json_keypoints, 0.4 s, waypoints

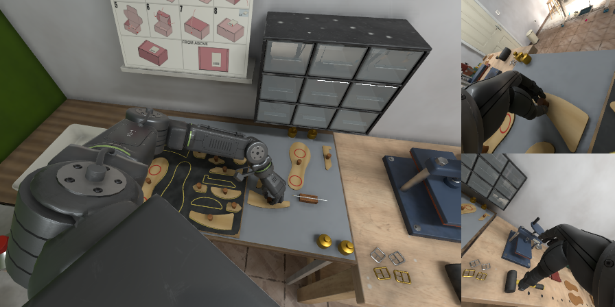R 399 -340 366, 33 9 -94, 91 24 34, 81, tips 13 -10 103, 18 89 104, 3 90 105, -11 90 102, -24 88 86. L 432 147 37, 0 0 -100, -1 100 0, 10, tips 12 -26 105, 20 -48 106, 5 -49 105, -8 -34 52, -17 -33 47. Base. Head 40 52. Camera 110 48 687, 47 40 -79, 64 -77 0
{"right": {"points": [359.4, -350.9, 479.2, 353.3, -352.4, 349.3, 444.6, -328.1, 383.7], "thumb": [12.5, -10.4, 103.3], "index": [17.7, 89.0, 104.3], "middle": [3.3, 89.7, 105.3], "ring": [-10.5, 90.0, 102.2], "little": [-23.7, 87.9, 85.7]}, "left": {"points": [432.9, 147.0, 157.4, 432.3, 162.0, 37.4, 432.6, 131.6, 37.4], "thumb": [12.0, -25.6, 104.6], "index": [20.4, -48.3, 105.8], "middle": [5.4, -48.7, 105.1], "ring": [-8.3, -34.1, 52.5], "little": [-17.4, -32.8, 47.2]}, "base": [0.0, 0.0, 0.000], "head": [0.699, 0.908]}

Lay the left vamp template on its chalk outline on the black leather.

{"right": {"points": [359.9, -351.0, 479.5, 352.7, -352.7, 349.6, 444.5, -329.1, 383.1], "thumb": [12.5, -10.3, 103.3], "ring": [-10.6, 89.9, 102.2]}, "left": {"points": [431.3, 162.0, 184.5, 430.7, 171.9, 64.5, 430.9, 151.9, 64.5], "thumb": [13.2, -33.1, 102.6], "index": [19.2, -43.3, 104.1], "middle": [5.3, -46.5, 104.4], "ring": [-8.2, -34.1, 49.8], "little": [-17.3, -32.7, 46.4]}, "base": [0.4, 0.8, -0.001]}
